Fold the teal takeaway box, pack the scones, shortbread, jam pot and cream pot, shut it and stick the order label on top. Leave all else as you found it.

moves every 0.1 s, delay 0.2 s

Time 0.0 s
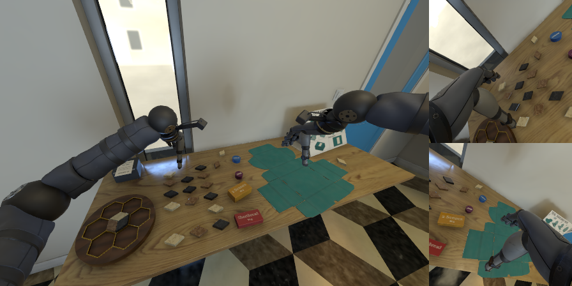C531 R571574354500600500485500599096t515488623i521606624m504606625r487607622l472604602e623519266 L467585363500600500514500401096t515512623i521394624m504394625r487393622l472396602e407567297 E492532

hold
R500497500 L500497500
R500490500e500491500 L500490500e500491500
R500482500e500482500 L500482500e500482500
R500477499e500478500 L500477499e500478500
R500478499e500479500 L500478499e500479500
R499483500e500480501 L500483500e499481500
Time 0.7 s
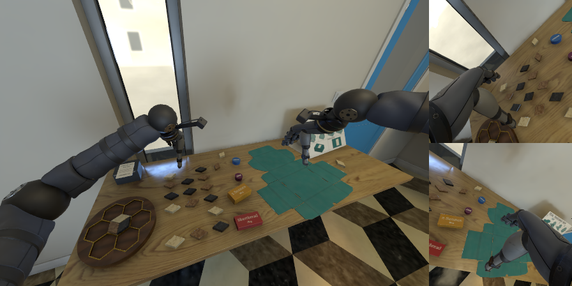C531 R571573354500600500485500599096t515488623i521606624m504606625r487607622l472604602e623520265 L467584363500600500514500401096t515512623i521394624m504394625r487393622l472396602e408568297 E492532

R500491500e500488501 L500492500
R500498500
hold
hold
hold
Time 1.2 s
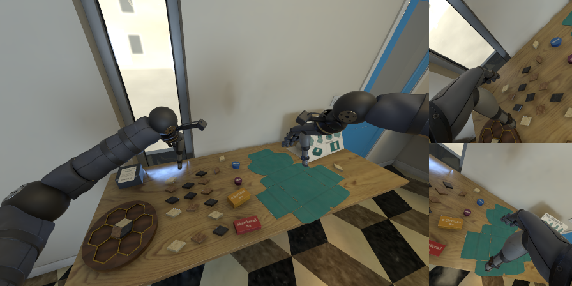C531 R571574354500600500485500599096t515488623i521606624m504606625r487607622l472604602e624519266 L467585363500600500514500401096t515512623i521394624m504394625r487393622l472396602e407567297 E492532

hold
L500499500 B500500497
B500500492
B500500484
B500500475
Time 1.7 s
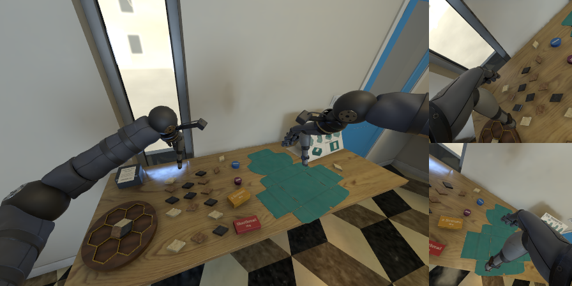C531 R571574354500600500485500599096t515488623i521606624m504606625r487607622l472604602e623519266 L467585363500600500514500401096t515512623i521394624m504394625r487393622l472396602e407567297 E492532

R502500499 B500500467
B500500461
L502500500 B500500455
L501500500 B500500448
B500500442
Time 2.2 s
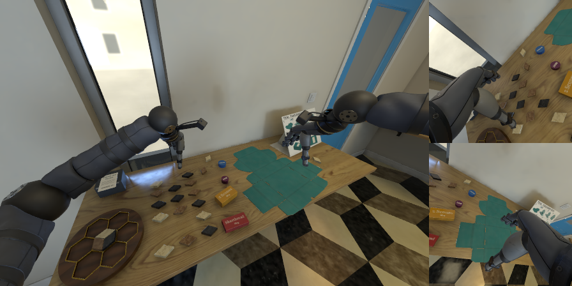C531 R571574354500600500485500599096t515488623i521606624m504606625r487607622l472604602e623519268 L467585363500600500514500401096t515512623i521394624m504394625r487393622l472396602e406567296 E492532

R501500499 B500500437
L501499499 B500500432
B500500428
R501499499 B500500425
B500500422
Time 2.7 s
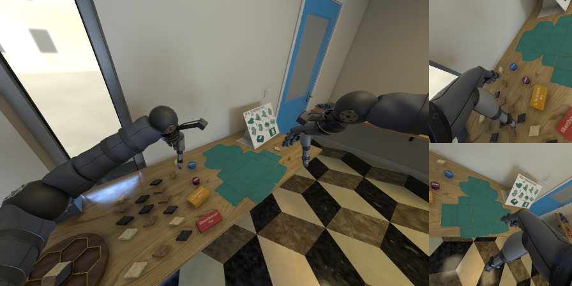C531 R572574354500600500485500599096t515488623i521606624m504606625r487607622l472604602e622519269 L467585363500600500514500401096t515512623i521394624m504394625r487393622l472396602e406567295 E492532

L500500500 B500500420
B500500418
B500500418
B500500418
B500500418
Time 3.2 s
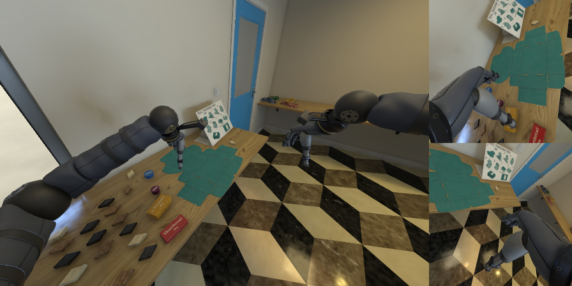C531 R572574354500600500485500599096t515488623i521606624m504606625r487607622l472604602e622519269 L467585363500600500514500401096t515512623i521394624m504394625r487393622l472396602e405567294 E492532

B500500420
L500499499 B500500422
B500500426
B500500429
B500500434
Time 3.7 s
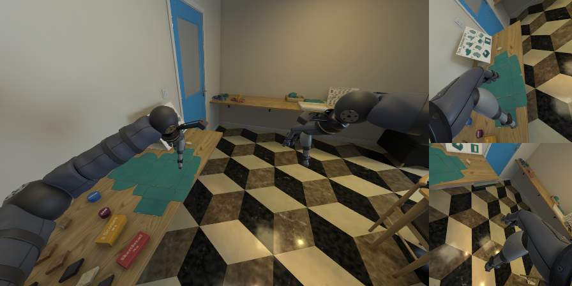C531 R572574354500600500485500599096t515488623i521606624m504606625r487607622l472604602e622519269 L468585363500600500514500401096t515512623i521394624m504394625r487393622l472396602e405567295 E492532

R499500500 B500500439
B500500445
L498500500 B500500450
B500500457
B500500464
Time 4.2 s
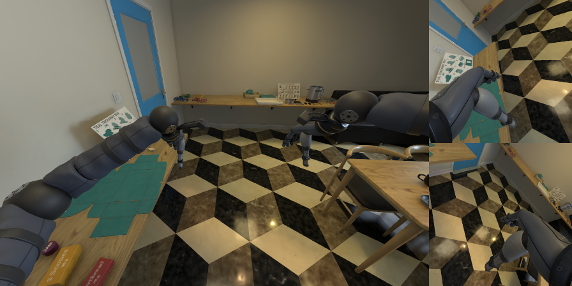C531 R572574354500600500485500599096t515488623i521606624m504606625r487607622l472604602e623519268 L468585363500600500514500401096t515512623i521394624m504394625r487393622l472396602e406567296 E492532

R498499500 L499500499 B500500471
B500500478
L498500500 B500500486
R498500500 L498500500
B502500499
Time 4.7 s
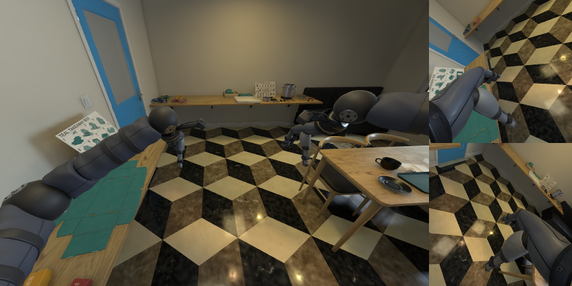C531 R571574354500600500485500599096t515488623i521606624m504606625r487607622l472604602e623519266 L467585363500600500514500401096t515512623i521394624m504394625r487393622l472396602e407567297 E492532

B507500501
B513500501
R500501503 B519500501
B525500501
B531500501
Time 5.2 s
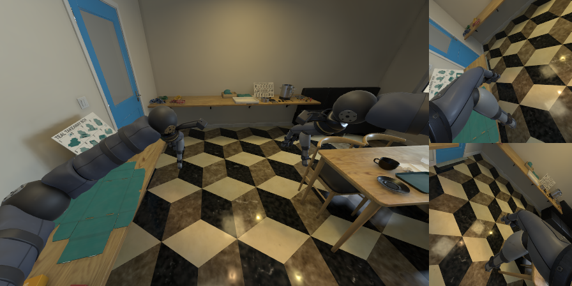C531 R571574354500600500485500599096t515488623i521606624m504606625r487607622l472604602e624519265 L467584363500600500514500401096t515512623i521394624m504394625r487393622l472396602e408567297 E492532

B536500501
B540500501
B545500501
B550500501
B554500502
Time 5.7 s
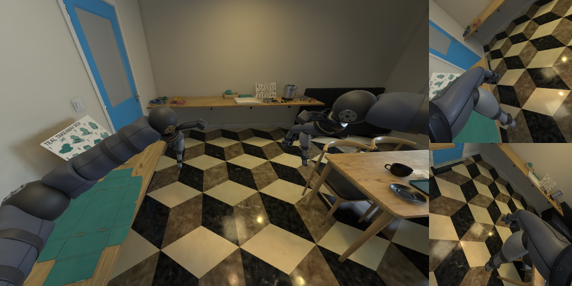C531 R571574354500600500485500599096t515488623i521606624m504606625r487607622l472604602e624519264 L467585363500600500514500401096t515512623i521394624m504394625r487393622l472396602e408567295 E492532

B557500502
B561500502
B564500502
B566500502
B568500502
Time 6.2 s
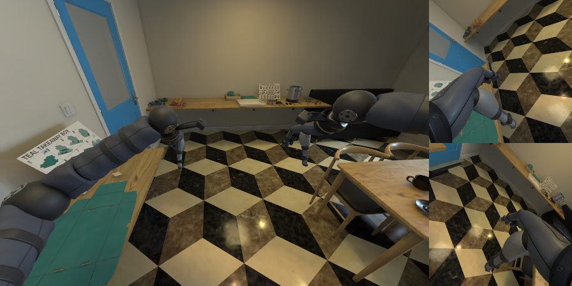C531 R571574354500600500485500599096t515488623i521606624m504606625r487607622l472604602e624519262 L467585363500600500514500401096t515512623i521394624m504394625r487393622l472396602e408567294 E492532

B570500502
B571500502
B571500502
B571500502
B571500502
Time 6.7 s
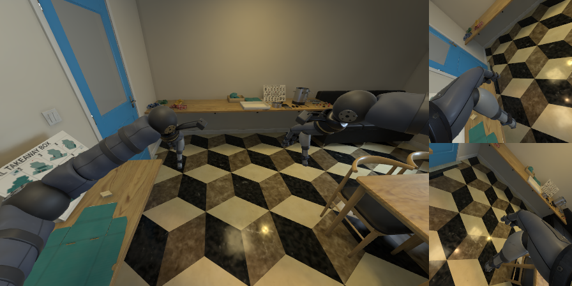C531 R571574354500600500485500599096t515488623i521606624m504606625r487607622l472604602e624519262 L467585363500600500514500401096t515512623i521394624m504394625r487393622l472396602e408567294 E492532

B570500502
B569500502
B567500502
B565500502
B562500502
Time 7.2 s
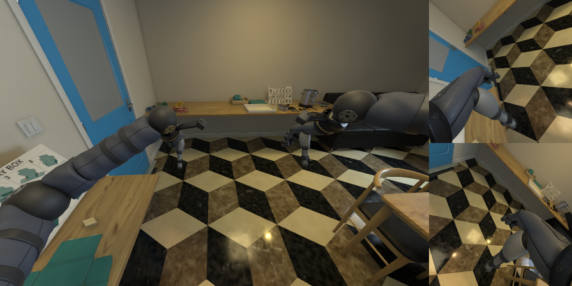C531 R571574354500600500485500599096t515488623i521606624m504606625r487607622l472604602e624519262 L467585363500600500514500401096t515512623i521394624m504394625r487393622l472396602e408567294 E492532

B558500501
B554500501
B551500501
B547500502
B542500501
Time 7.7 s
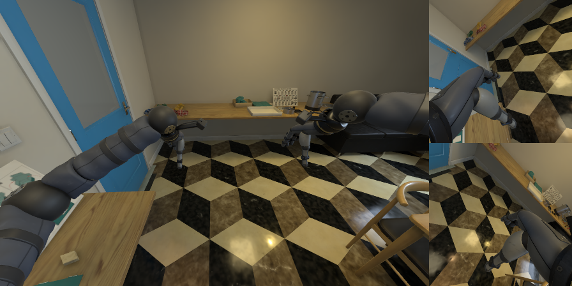C531 R571574354500600500485500599096t515488623i521606624m504606625r487607622l472604602e624519262 L467585363500600500514500401096t515512623i521394624m504394625r487393622l472396602e408567294 E492532

B536500501
B531500501
B526500501
B521500500
B515500500
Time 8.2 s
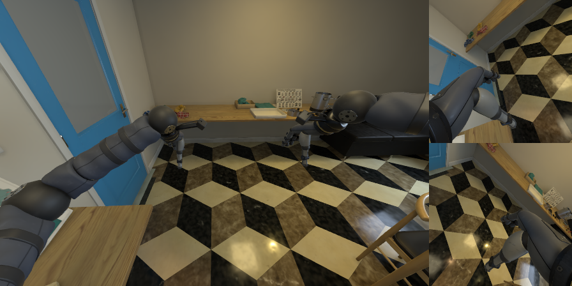C531 R571574354500600500485500599096t515488623i521606624m504606625r487607622l472604602e624519264 L467585363500600500514500401096t515512623i521394624m504394625r487393622l472396602e408567296 E492532

B509500500
hold
B500500503
B499500509
B500500516
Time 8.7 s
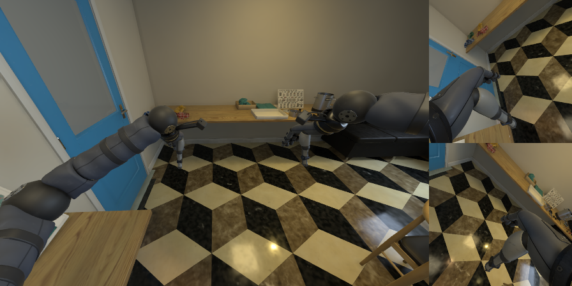C531 R571574354500600500485500599096t515488623i521606624m504606625r487607622l472604602e623519265 L467585363500600500514500401096t515512623i521394624m504394625r487393622l472396602e408567297 E492532

B500500522
L498501501 B500500528
R498500501 L498500500 B500500535
B500500540
B500500545
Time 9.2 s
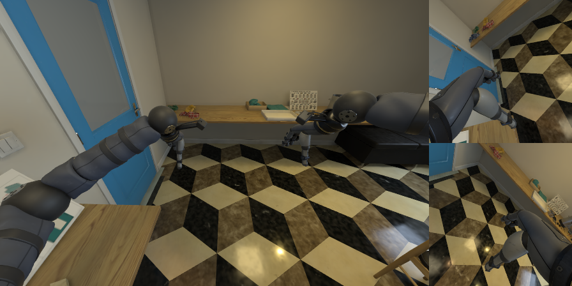C531 R571574354500600500485500599096t515488623i521606624m504606625r487607622l472604602e624519264 L467585363500600500514500401096t515512623i521394624m504394625r487393622l472396602e408567298 E492532

L499500500 B500500550
B500500556
B500500561
L499500499 B500500565
B500500568
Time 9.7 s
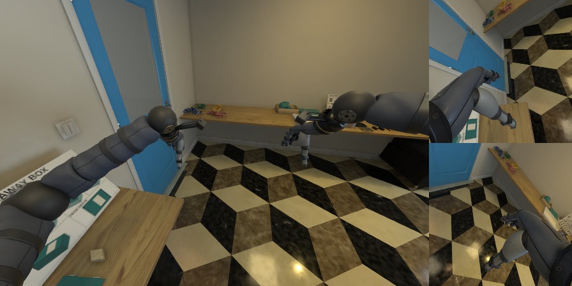C531 R571574354500600500485500599096t515488623i521606624m504606625r487607622l472604602e624518263 L467585363500600500514500401096t515512623i521394624m504394625r487393622l472396602e409567299 E492532

L499500499 B500500571
R499500500 B500500575
R499500500 B500500578
B500500580
L499499499 B500500581
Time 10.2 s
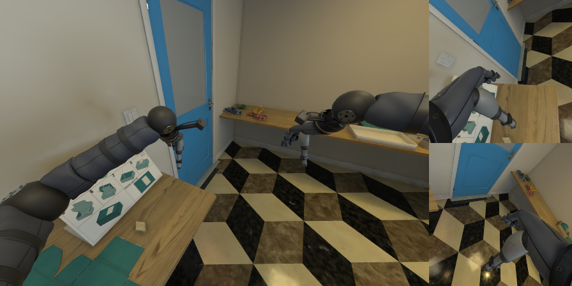C531 R571574354500600500485500599096t515488623i521606624m504606625r487607622l472604602e624518262 L466585363500600500514500401096t515512623i521394624m504394625r487393622l472396602e409567300 E492532

R499499499 L499499499 B500500583
B500500584
B500500585
B500500584
B500500584
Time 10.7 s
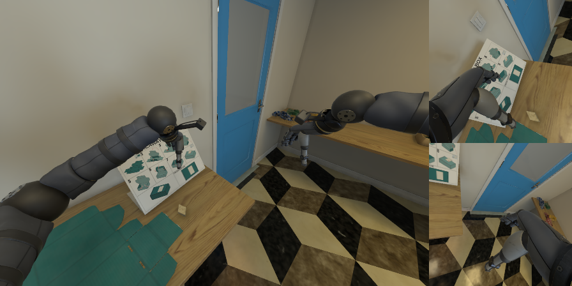C531 R571574354500600500485500599096t515488623i521606624m504606625r487607622l472604602e625518262 L466585363500600500514500401096t515512623i521394624m504394625r487393622l472396602e410567300 E492532

B500500583
B500500581
B500500579
B500500577
B500500574
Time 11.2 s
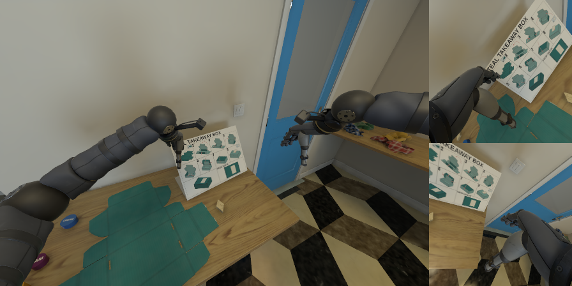C531 R571574354500600500485500599096t515488623i521606624m504606625r487607622l472604602e625518262 L466585363500600500514500401096t515512623i521394624m504394625r487393622l472396602e410567300 E492532

B500500570
B500500566
R501500499 B500500562
B500500558
B500500554
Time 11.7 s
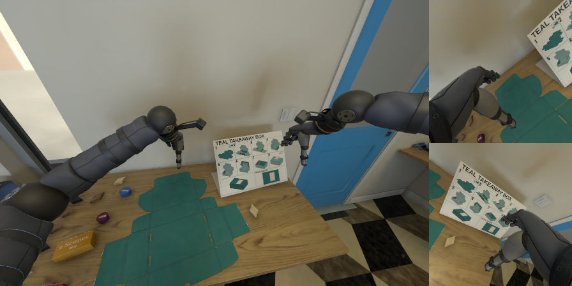C531 R571574354500600500485500599096t515488623i521606624m504606625r487607622l472604602e624518263 L466585363500600500514500401096t515512623i521394624m504394625r487393622l472396602e409567299 E492532

L501500500 B500500548
B500500543
B500500537
R501500499 B500500531
B500500525
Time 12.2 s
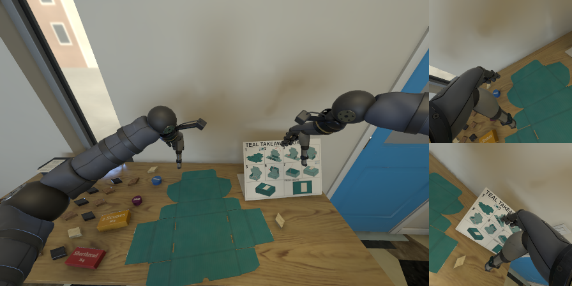C531 R571574354500600500485500599096t515488623i521606624m504606625r487607622l472604602e624518264 L467585363500600500514500401096t515512623i521394624m504394625r487393622l472396602e409567299 E492532

B500500520
R501499500 L502499500 B500500514
R502499500 B500500507
hold
R501500499
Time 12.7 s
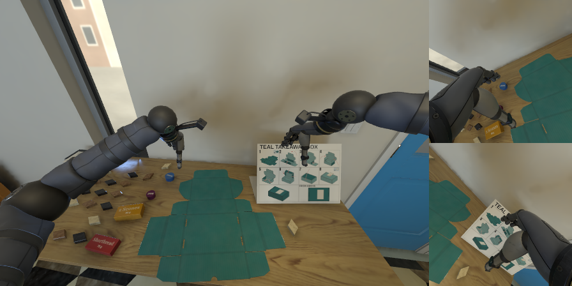C531 R571574354500600500485500599096t515488623i521606624m504606625r487607622l472604602e624518266 L467585363500600500514500401096t515512623i521394624m504394625r487393622l472396602e408567298 E492532

hold
hold
R499500500
hold
hold
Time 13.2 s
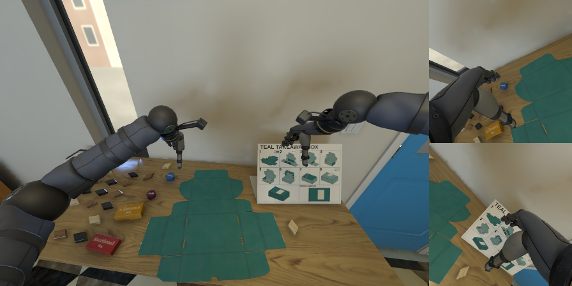C531 R571574354500600500485500599096t515488623i521606624m504606625r487607622l472604602e623519266 L467585363500600500514500401096t515512623i521394624m504394625r487393622l472396602e407567297 E492532

hold
E501508
E503530
E506556
E507569
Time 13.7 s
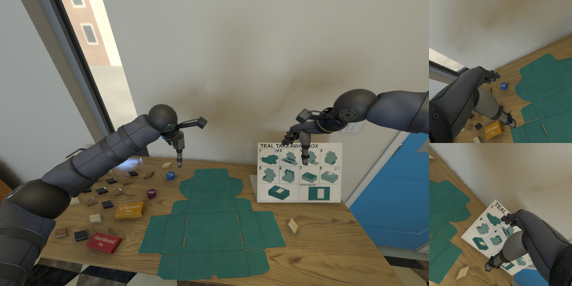C532 R571573354500600500486500599096t515488623i521606624m504606625r487607622l472604602e623518266 L467584363500600500514500401096t515512623i521394624m504394625r487393622l472396602e408566298 E492533

E506558
hold
hold
hold
hold
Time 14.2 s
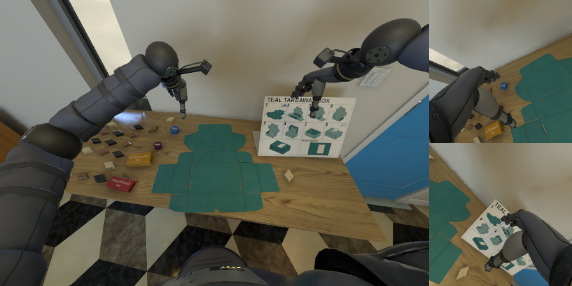C548 R575567355500600500488500599096t515488623i521606624m504606625r487607622l472604602e625512265 L471578367500600500511500401096t515512623i521394624m504394625r487393622l472396602e410560303 E494549

hold
hold
hold
B496500495
B485500482
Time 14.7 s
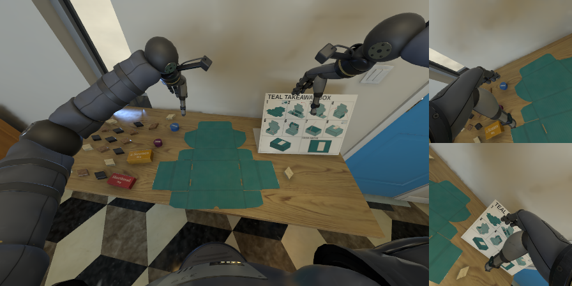C549 R575567355500600500489500599096t515488623i521606624m504606625r487607622l472604602e625512265 L471578367500600500511500401096t515512623i521394624m504394625r487393622l472396602e410560303 E494549

B474501467
R503497493 L503496494 B471501461
B477501471
L501499499
R495503507 L495505506
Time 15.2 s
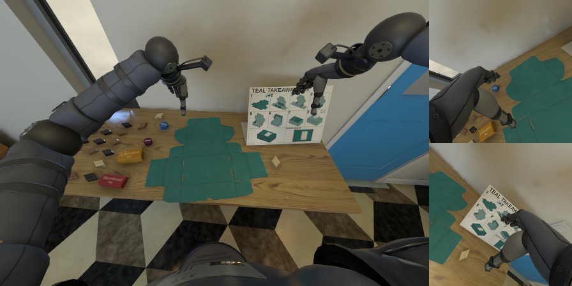C549 R575567355500600500489500599096t515488623i521606624m504606625r487607622l472604602e623512268 L471577367500600500511500401096t515512623i521394624m504394625r487393622l472396602e408560305 E494549

hold
L496504506
R502498497
hold
hold
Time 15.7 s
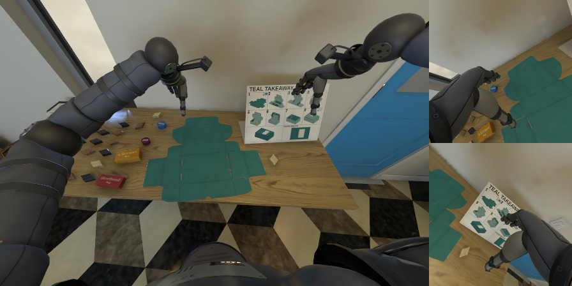C549 R575568354500600499489501599096t515488623i521606624m504606625r487607622l472604602e626512263 L471579367500600499511499401096t515512623i521394624m504394625r487393622l472396602e411560302 E494549

hold
hold
hold
hold
Li499500500m500510500r500504501
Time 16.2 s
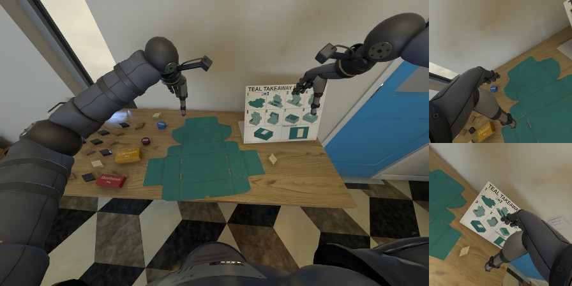C549 R575567355500600500489500599096t515488623i521606624m504606625r487607622l472604602e625512264 L471578367500600500511500401096t515512623i521394624m504394625r487393622l472396602e410560303 E494549

Li497500500m500534493r500524499l501512505
Li495500500m501554471r501558481l504543504
Li495500500m502547457r502558455l507562480
Lm502525463r502535452l505548456
Lm501507481r501509470l502520458
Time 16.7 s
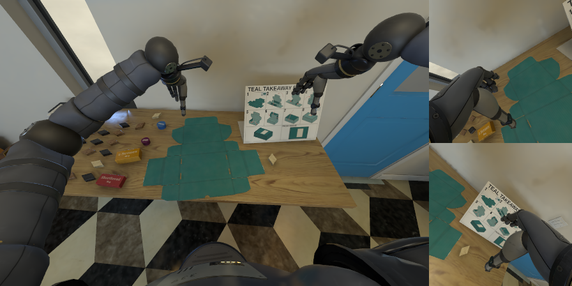C549 R575567355500600500489500599096t515488623i521606624m504606625r487607622l472604602e625512265 L471578367500600500511500401078t515512623i517395624m505442606r488440612l474428608e410560303 E494549

Lm500502493r501501490l500501479
Lm500500495l501499495
Lr500499495l501499497
hold
Lr500500498
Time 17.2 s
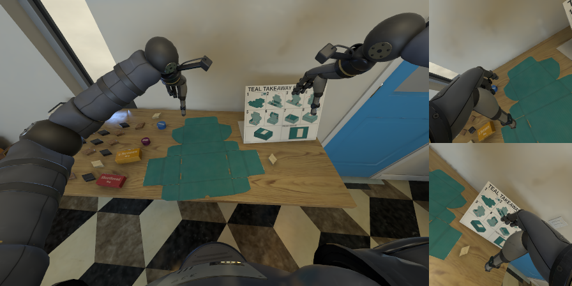C549 R575567355500600500489500599096t515488623i521606624m504606625r487607622l472604602e625512265 L471578367500600500511500401072t515512623i515395624m506456576r490460570l479462562e410560304 E494549

Ri499500500m500495500r500499500 Lr500500499l500500499
Ri497500500m500471496r500482501l500495503
Ri495500500m501447477r501452490l503467506
Rm502449460r502439461l507440489
Ri497500500m502471456r502458450l507444459
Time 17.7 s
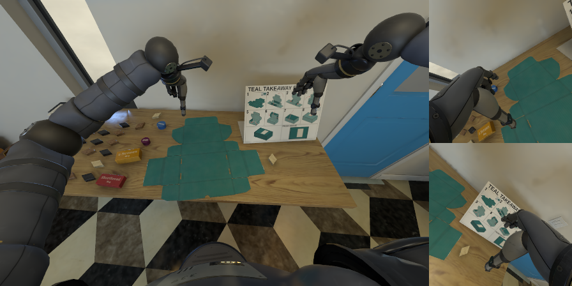C549 R575567355500600500489500599092t515488623i519606624m504585623r488594623l472600605e625512265 L471578367500600500511500401072t515512623i515395624m506456574r490460566l479461560e410560303 E494549

Rl502473455
Rm500499490r501498482l501496474
Rm500499497
Rr500500498l501500498
Rr500500498
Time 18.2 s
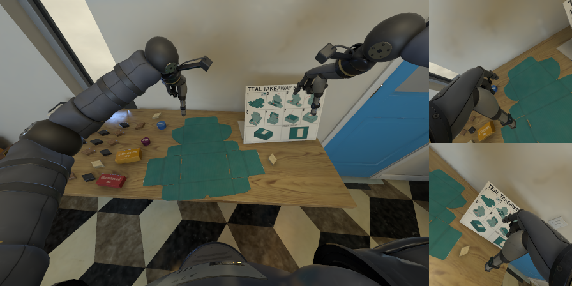C549 R575567355500600500489500599072t515488623i515605624m506544575r490540569l479539564e625512265 L471578367500600500511500401072t515512623i515395624m506456574r490460566l479461560e410560303 E494549

Rl500500498
Rl500500498
hold
Rl500500499
hold
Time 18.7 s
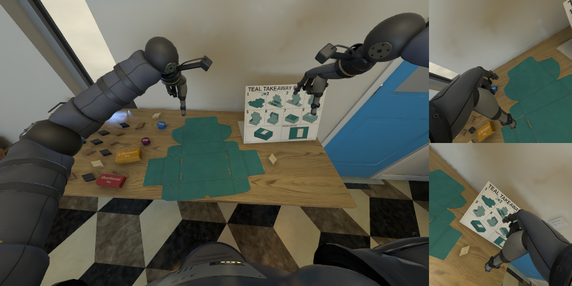C549 R575567355500600500489500599072t515488623i515605624m506543574r490540567l479539561e625512265 L471578367500600500511500401072t515512623i515395624m506456574r490460566l479461560e410560303 E494549

hold
hold
hold
hold
hold
